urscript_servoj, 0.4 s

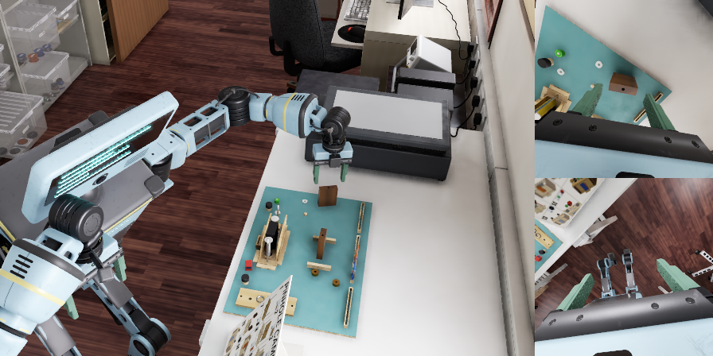R joints 140 31 -59 119 -55 115 -80, 340 -133 333, 0 0 -100, 0 -100 0, 110. L joints 108 95 -71 82 -89 93 -57, 376 682 114, 0 0 -100, 70 71 0, 72. Torso joints 301. Base. Camera 1047 -508 1257, -46 61 -65, 79 62 1
servoj([2.4485, 0.5479, -1.0214, 2.0802, -0.9623, 2.0142, -1.3970]) # right
rq_move(0) # right
servoj([1.8782, 1.6548, -1.2337, 1.4309, -1.5553, 1.6319, -0.9946]) # left
rq_move(87) # left
set_torso([0.301])
set_base([0.000, 0.000, 0.0000])

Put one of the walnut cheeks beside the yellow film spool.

servoj([1.8335, 1.6596, -1.2738, 1.4347, -1.5386, 1.5484, -0.9961]) # left
